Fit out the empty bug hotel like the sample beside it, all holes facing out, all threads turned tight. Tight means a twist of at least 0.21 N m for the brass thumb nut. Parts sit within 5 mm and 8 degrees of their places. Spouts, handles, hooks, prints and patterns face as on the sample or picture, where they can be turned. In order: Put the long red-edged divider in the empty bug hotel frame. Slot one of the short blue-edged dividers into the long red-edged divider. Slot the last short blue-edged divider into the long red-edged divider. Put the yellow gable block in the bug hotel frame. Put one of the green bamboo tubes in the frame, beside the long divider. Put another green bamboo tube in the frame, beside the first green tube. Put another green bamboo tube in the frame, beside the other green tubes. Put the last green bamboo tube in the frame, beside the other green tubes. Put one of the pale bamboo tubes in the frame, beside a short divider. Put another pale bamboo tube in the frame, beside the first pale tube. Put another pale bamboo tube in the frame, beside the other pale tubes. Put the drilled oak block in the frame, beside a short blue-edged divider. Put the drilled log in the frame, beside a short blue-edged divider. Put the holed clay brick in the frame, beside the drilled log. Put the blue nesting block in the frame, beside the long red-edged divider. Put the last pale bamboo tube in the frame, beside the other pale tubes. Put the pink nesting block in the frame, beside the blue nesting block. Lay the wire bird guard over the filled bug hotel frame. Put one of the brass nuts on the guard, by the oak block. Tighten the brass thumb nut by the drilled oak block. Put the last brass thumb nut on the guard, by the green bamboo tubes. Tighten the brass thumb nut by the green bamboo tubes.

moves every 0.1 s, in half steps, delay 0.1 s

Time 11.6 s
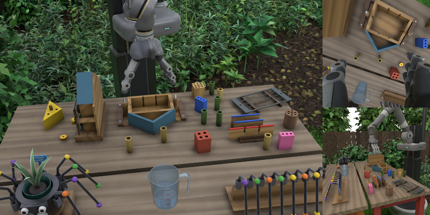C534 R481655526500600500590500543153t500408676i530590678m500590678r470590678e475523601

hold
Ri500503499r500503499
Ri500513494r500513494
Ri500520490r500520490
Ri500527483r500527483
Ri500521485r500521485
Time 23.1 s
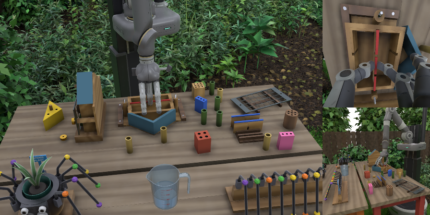C534 R479698560502599486510486402000t500486675i530596676m500509678r470596676e471533586

R502510499494500499500
R500508500
R500506500
hold
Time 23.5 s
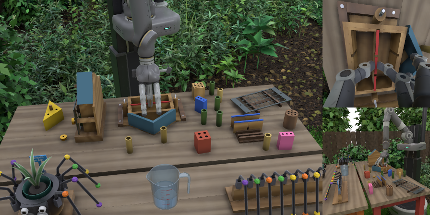C534 R479700560502599484510484402000t500486675i530596676m500509678r470596676e468535584

hold
hold
Rt500507497i500499500m500489495r500499500
R500496500t500502499i500499500m500497499r500499500
R500480500t500499500i500501500m500501500r500501500
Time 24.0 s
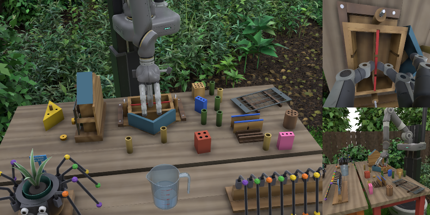C534 R480700560502599484510484402001t500486675i530595676m500510678r470595676e468534584

R500462500t500497500i500501500m500502500r500501500
R501448497501496502500t500496500m500503499
R500442493503494501500t500495500i500503498m500506499r500503498
R503436483503490501500t500487500i500516491m500515500r500516491
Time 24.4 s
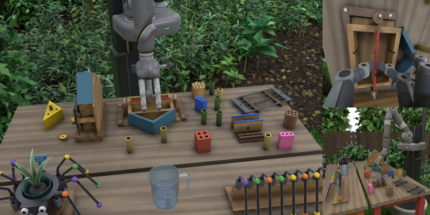C534 R480691560502599484512484402007t500482675i530596676m500513678r470596676e475526596

R504432476503484501500t500479500i500517490m500521500r500517490
R503424472503480501500t500478500i500516490m500523500r500516490
R502416467504478502500t500485500i500514490r500514490
R503412465504476502500i500511492m500508500r500511492
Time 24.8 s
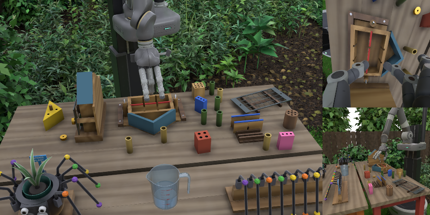C534 R480675555504599486525485404050t500462676i530615665m500536678r470615665e481518613

R503410465504474502500i500507494r500507494
R503410465505474504500
R505410463505476504500i500502498r500502498
R504410462504476502500i500504496r500505496
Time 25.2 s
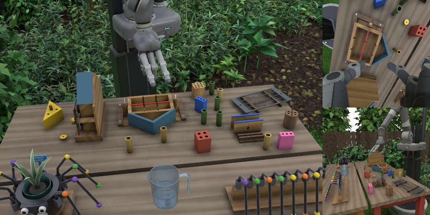C534 R481654547505599490543489411060t500457676i530621660m500540678r470621660e477515624

R504410462504476502500
R503416465504476502500r500502498
R505424468504478502500i500505496
R504438473504482502500
